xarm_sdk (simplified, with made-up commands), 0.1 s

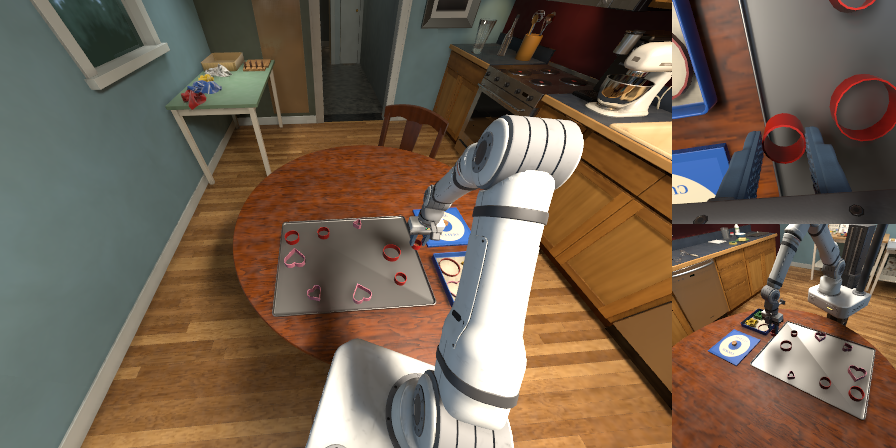R 577 51 839, 0 0 -100, -33 94 0, 33. Base. Camera -3 176 1517, 62 22 -75, 33 -94 0
arm.set_servo_cartesian([577.0, 51.4, 839.0, 179.9, 0.1, -160.8])
arm.set_gripper_position(256)
base.move(0.0, 0.0, 0.0)

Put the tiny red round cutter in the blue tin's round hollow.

arm.set_servo_cartesian([570.7, -6.2, 834.3, 180.3, 0.1, -162.6])
arm.set_gripper_position(226)
base.move(0.2, 0.0, 0.0)
